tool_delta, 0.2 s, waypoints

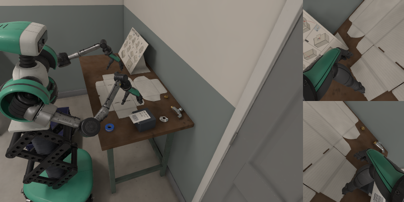R -70 812 987, -13 99 -9, 85 16 50, 96, tips 15 -12 123, 21 106 124, 4 106 125, -13 107 122, -28 104 102. L -240 813 1402, -15 99 -4, -96 -16 -24, 96, tips 15 12 123, 21 -106 124, 4 -106 125, -13 -107 122, -28 -104 102. Base. Camera 1771, 5 63 78, 100 -8 0

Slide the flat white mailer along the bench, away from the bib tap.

R500501501 L500499501 B500500500
